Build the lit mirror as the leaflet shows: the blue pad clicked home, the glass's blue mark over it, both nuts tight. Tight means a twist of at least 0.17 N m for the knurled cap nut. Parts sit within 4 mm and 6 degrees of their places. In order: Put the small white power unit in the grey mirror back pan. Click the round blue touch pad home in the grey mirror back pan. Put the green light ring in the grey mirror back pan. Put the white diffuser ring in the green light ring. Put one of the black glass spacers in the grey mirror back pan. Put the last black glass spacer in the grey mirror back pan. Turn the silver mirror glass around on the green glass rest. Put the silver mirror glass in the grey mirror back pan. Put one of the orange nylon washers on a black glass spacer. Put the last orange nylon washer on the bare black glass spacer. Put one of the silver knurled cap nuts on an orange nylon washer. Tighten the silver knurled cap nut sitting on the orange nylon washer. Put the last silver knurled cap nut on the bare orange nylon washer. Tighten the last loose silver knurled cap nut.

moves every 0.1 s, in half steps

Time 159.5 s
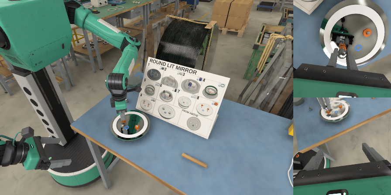C540 R421643345559566547562500422110e301572318 L469657401500600500517500402023e477603495

L502510504
L499510503
L499508503
L499510503
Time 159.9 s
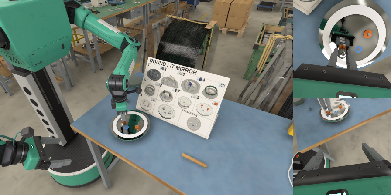C540 R421643345559566547562500422110e301572318 L469659401500600500517500402023e476604495

L497512503
L497510503
hold
L499498503
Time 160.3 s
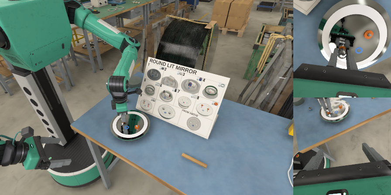C540 R421642345559566547562500422110e301572318 L469660401500600500517500402023e476604495

hold
hold
hold
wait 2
L497498503502546499500
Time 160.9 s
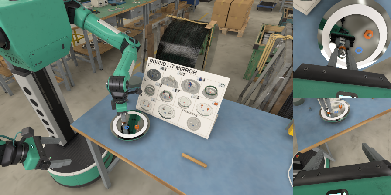C540 R421643345559566547562500422110e301572318 L469660401500600500517500402023e476604495

L497498503502592499500
L497498503500614500500
L497498503501616502500
L497498503503616501500
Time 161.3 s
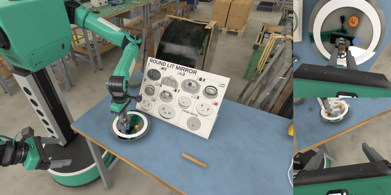C540 R421643345559566547562500422110e301572318 L469660401500600500448500415023e479599494

L498498505501616502500
L498498505501616502500
L498498505502616499500
L500498504502616499500
